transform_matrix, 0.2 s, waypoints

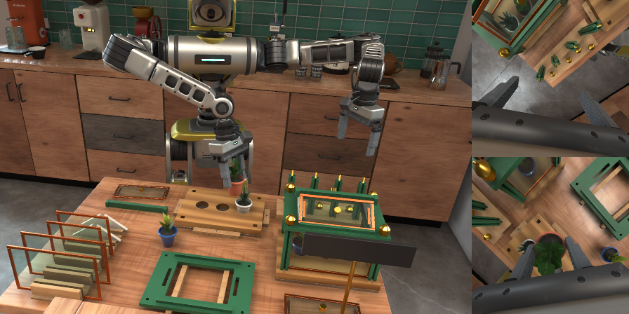R 447 47 183, 18 18 -97, 72 -70 1, 53. L 421 390 280, 0 0 -100, -94 -34 0, 110. Base. Camera 1379 -76 735, -88 12 -46, 11 99 5
right matrix: 0.673 0.717 0.181 0.447 0.695 -0.697 0.177 0.047 0.253 0.007 -0.967 0.183; gripper: 0.053
left matrix: 0.344 -0.939 -0.003 0.421 -0.939 -0.344 -0.001 0.390 0.000 0.003 -1.000 0.280; gripper: 0.110
base: 0.000 0.000 0.000

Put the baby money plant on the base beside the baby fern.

right matrix: 0.676 0.717 0.170 0.407 0.696 -0.697 0.173 0.036 0.243 0.001 -0.970 0.216; gripper: 0.051
left matrix: 0.344 -0.939 -0.002 0.421 -0.939 -0.344 -0.001 0.390 0.000 0.003 -1.000 0.280
